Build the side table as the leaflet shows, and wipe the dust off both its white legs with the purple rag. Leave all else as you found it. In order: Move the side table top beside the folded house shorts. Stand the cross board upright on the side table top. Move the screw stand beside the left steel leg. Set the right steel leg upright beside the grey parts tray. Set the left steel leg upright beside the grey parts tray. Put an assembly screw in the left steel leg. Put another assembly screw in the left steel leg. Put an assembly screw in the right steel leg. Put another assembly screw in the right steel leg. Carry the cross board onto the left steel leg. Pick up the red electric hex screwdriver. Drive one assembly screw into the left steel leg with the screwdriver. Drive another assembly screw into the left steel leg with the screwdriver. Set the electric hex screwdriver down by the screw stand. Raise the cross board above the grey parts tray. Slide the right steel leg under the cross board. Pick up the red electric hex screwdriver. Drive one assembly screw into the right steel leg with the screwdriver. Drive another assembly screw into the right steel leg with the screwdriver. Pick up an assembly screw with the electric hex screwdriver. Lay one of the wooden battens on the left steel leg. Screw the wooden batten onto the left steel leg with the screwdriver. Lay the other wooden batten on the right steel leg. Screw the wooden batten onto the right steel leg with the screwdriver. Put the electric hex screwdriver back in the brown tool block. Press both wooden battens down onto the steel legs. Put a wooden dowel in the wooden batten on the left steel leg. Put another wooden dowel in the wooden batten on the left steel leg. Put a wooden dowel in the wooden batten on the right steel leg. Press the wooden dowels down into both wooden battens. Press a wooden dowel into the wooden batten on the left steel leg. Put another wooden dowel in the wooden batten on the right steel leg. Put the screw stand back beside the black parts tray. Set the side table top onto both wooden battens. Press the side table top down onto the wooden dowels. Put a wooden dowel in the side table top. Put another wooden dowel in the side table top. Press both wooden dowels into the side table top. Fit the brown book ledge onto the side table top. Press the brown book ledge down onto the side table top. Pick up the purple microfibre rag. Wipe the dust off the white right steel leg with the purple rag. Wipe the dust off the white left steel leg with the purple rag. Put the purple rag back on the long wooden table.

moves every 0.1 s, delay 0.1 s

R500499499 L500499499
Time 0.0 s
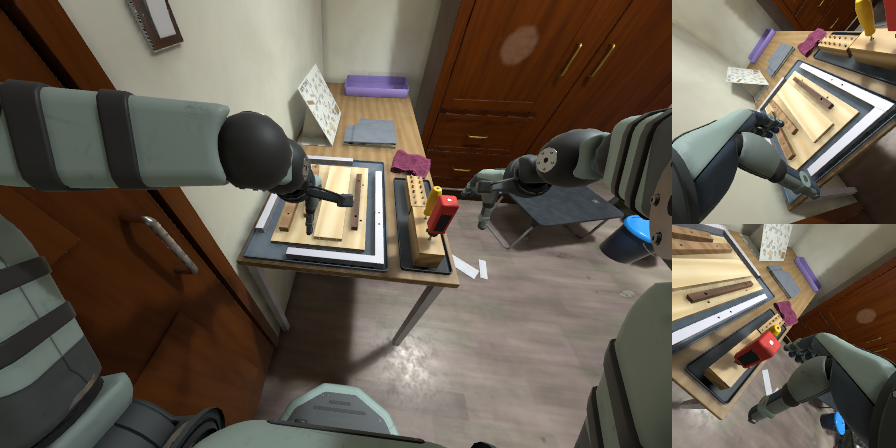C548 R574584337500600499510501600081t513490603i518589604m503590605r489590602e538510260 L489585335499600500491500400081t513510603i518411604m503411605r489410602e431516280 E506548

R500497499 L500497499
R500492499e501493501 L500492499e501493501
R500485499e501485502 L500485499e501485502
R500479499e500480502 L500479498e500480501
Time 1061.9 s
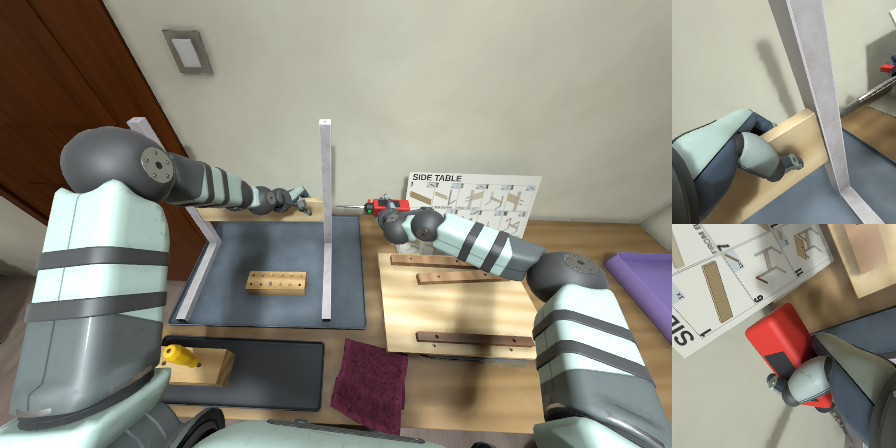C549 R540622382494488599503599513006t516528600i518550602m504543602r490551601e596582287 L482629378547588509494514401009t511480604i517457605m504458605r490459600e446538297 E506548

Lt506458480i499518490m500510494r501508495
Lt502484496i500506497m500504498r500503498
Lt500501500i500499500m500499500r500499500
hold
Lt500500499i500499500m500499500r500499500
Li500499500m500499500r500499500
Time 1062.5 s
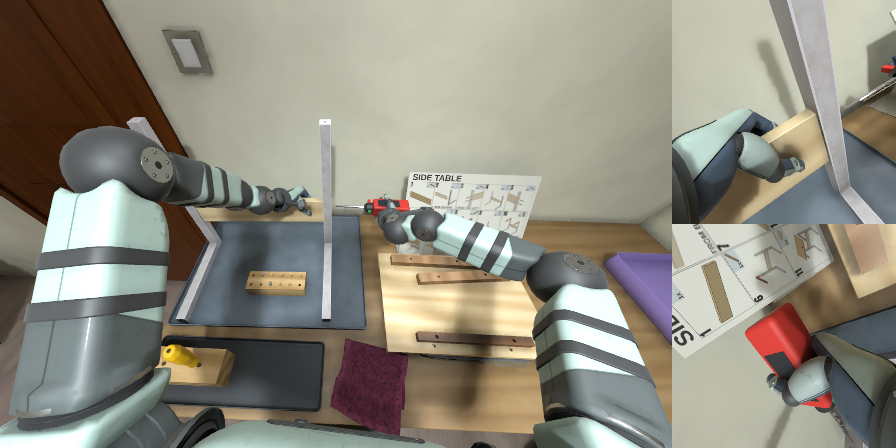C549 R540622382494488599503599513006t516528600i518550602m504543602r490551601e596582287 L482629378547588510494514401014t511483604i517455605m504456606r490458600e446537297 E506548

R502500498 Li500496500m500496500r500495500
Lt501501500i500491500m500490499r500491501
Lt501502500i500489500m500487499r500487501
Rt504534481 Lt502505501i500488500m500487500r500486501
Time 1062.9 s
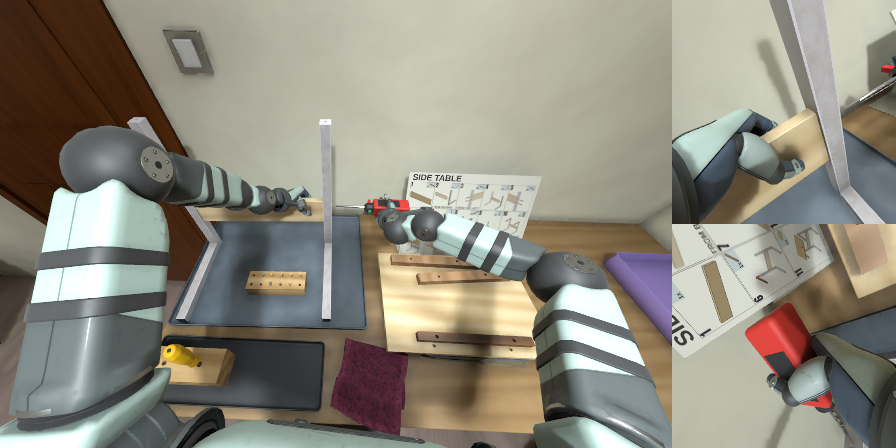C549 R540622382493488599503599513006t516528600i518550602m504543602r490551601e596583287 L482629378547588509494514401021t511483604i517449605m504450605r490451601e446537297 E506548

Lt501506500i500489500m499488500r500488501
Lt500508500i500489500m499489500r499487501
Lt500505500
Lt500502500
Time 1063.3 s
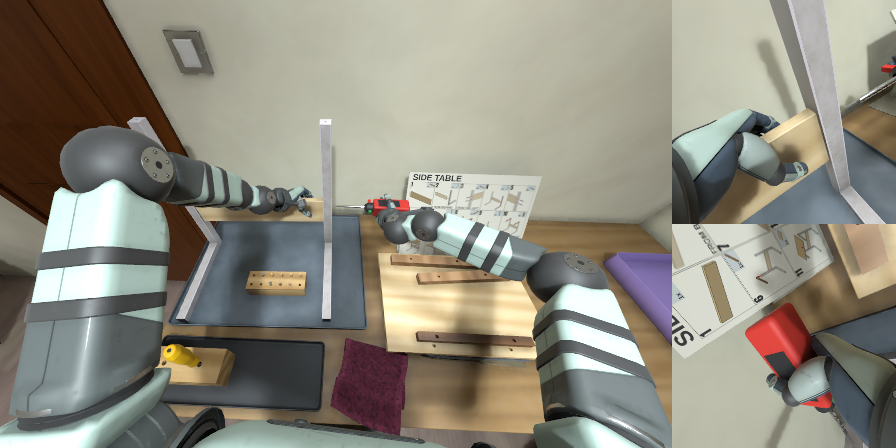C549 R540622382494488599503599513006t516528600i518550602m504543602r490551601e596583287 L482629378547588509494514401040t513489604i517436605m503436605r490437602e446537297 E506548

Lt500499500
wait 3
R501500497
R502500492
R503500486
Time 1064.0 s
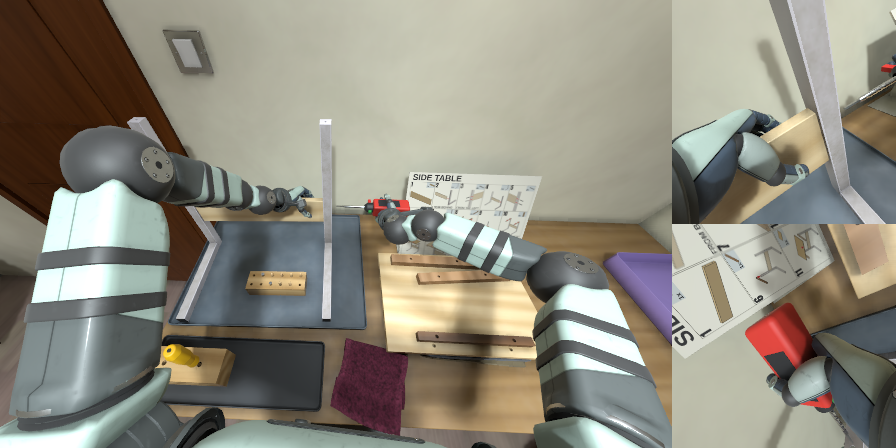C549 R540622382493488599503599513006t516528600i518550602m504543602r490551601e596583287 L482629378547588509494514401045t512490604i517432605m503432605r489431602e446537297 E506548

R503499474501498498500
R499498464503496495500 L502499497
R487496465507491491500 L501497497
R474495472511486487500 L500494497
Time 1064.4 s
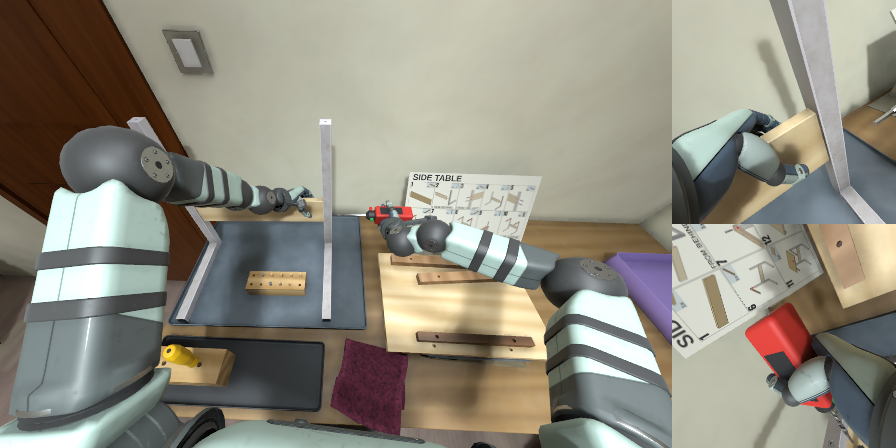C549 R539621370488485598507598516006t516528600i518550602m504543602r490551601e602582284 L482629378547588509494514401045t512490604i517432605m503432605r489431602e445537297 E506548

R466494478513484484500 L496489498
R463493480514482482500 L493482498
R461492480515481481500 L490474497
R461493479515481482500 L486470495
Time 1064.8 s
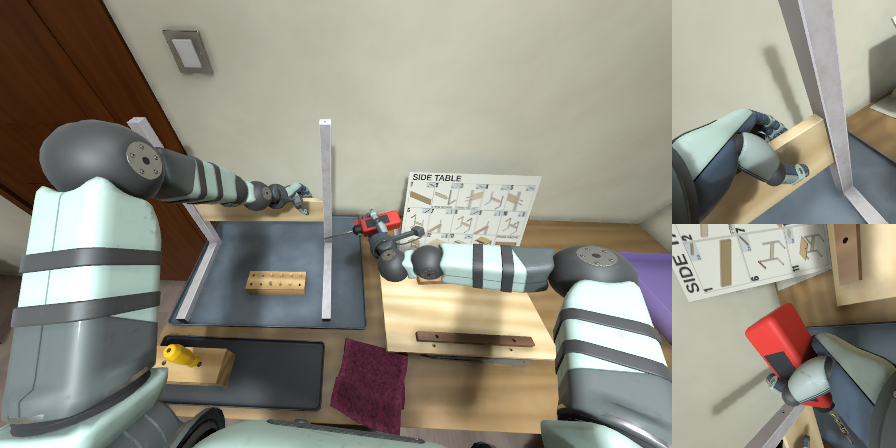C549 R523618361459473587524589538006t516528600i518550602m504543602r490551601e595570288 L479623378547588509494514401045t512490604i517432605m503432605r489431602e443532293 E506548

R458495477515482483500e441479521 L479470487499500499500
R455496475516482483500e433483518 L473475477
R451495473517481485500e432492513 L468488465498499498500
R449495471517481486500e437502507 L466502456497499497500
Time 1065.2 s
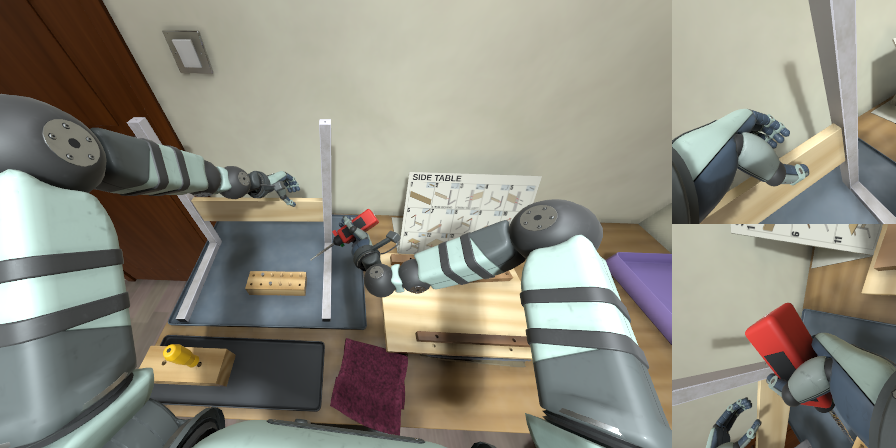C549 R504615352431471567532570564006t516528600i518550602m504543602r490551601e567556295 L468611372548587509495513401045t512490604i517432605m503432605r489431602e435524283 E506548

R449496470516481486500 L466513454497500497500
R450496470516481487500 L466520456
R451495472517481486500e474515500 L465527460499500500500
R452495475518482485500e494519504 L464532464499500501500
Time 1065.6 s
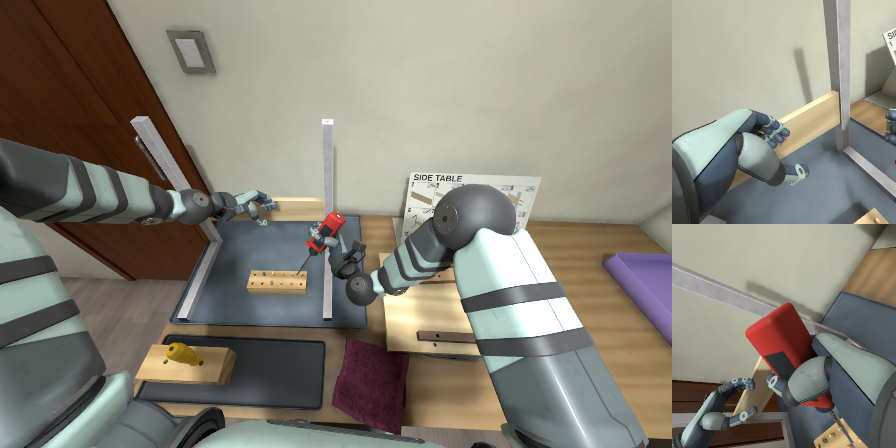C548 R482614343410478538526543587006t516528600i518550602m504543602r490551601e545555294 L453618353550586506496510401045t512490604i517432605m503432605r489431602e422524277 E506548

R453494478518483485500e504519506 L462535469499500502500
R452493478518483484500e504518505 L459535473498501502500
R453492479517484484500e500515503 L459534476497501502500
R457495481515486485500t505534481m500495497r501493497e498516503 L463531480497501502500
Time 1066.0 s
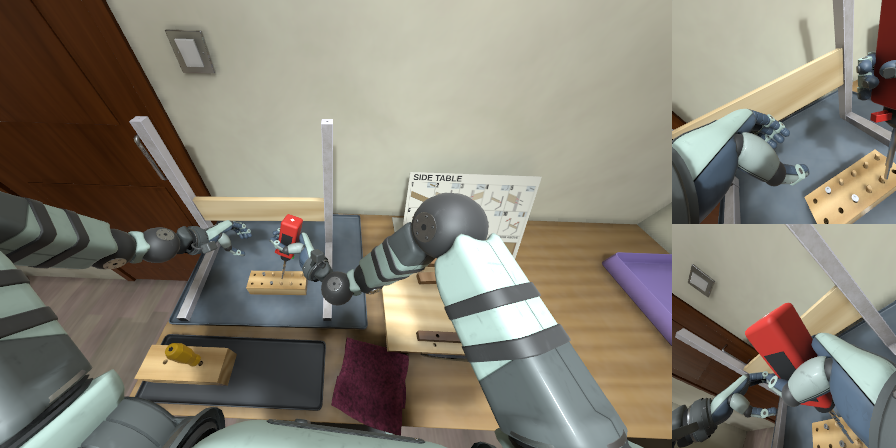C549 R459612334401495510509513599006t516528600i518550602m504543602r490551601e544558295 L434633341548587504496507400045t512490604i517432605m503432605r489431602e410533275 E506548

R469501486512489489500e494521503 L476521486498501502500
R483508491507493493500e493526503 L489511492
R494514493503496497500m500496498r500495498e497533504 L498504496
R501517495e501535505
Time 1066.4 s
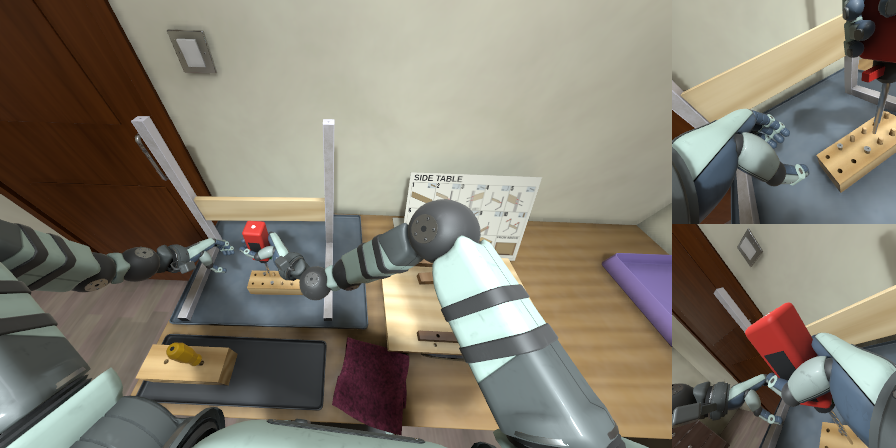C548 R447614329400509497496498600006t517528600i518550602m504543601r490550601e545565296 L425641336547588501495504400045t512490604i517432605m503432605r489431602e406538276 E506548

R502512496e500530503
R502506497e498521502 L502499498499501500500
R501503496e495515501
hold
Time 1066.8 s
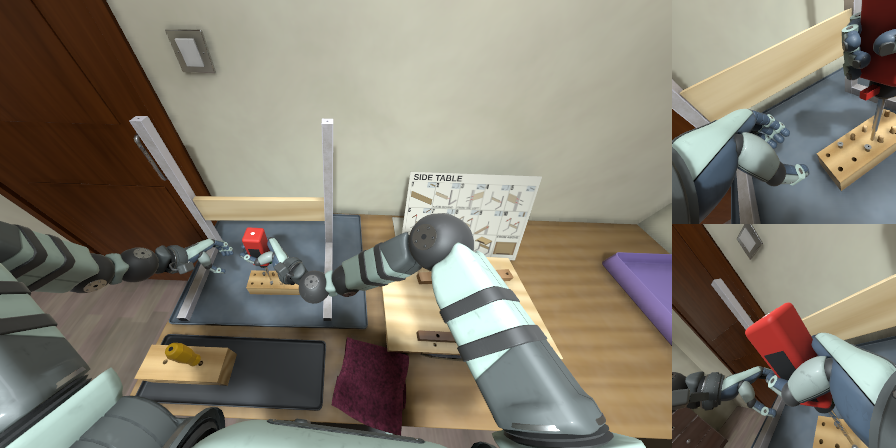C549 R446619329400509496496497600006t517528600i518550602m504543601r489550600e547571297 L424641336547589501494503400045t512490604i517432605m503432605r489431602e406538276 E506548

R501500496501500499500
hold
R502499496501499500500
hold
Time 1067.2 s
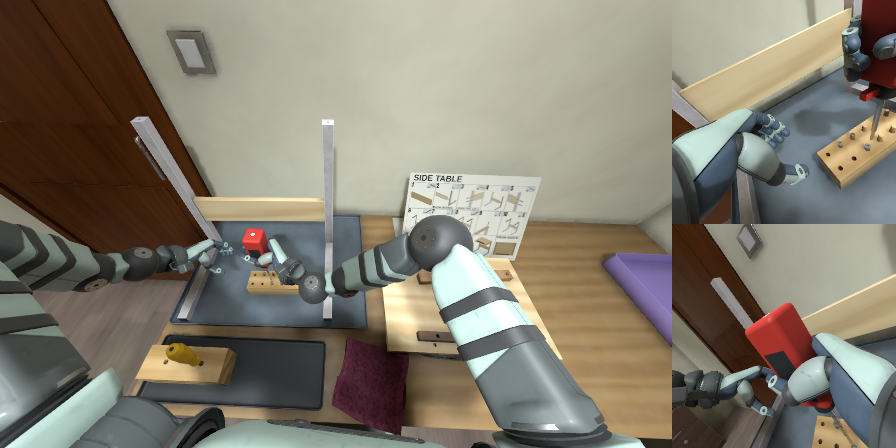C549 R446619329401510497497497600006t517528600i518550602m504543601r489550600e547571297 L424641336547588500494503400045t512490604i517432605m503432605r489431602e406538276 E506548

hold
R501504496i499477489r501496499
R500507496e494521501
R500508496e497524499
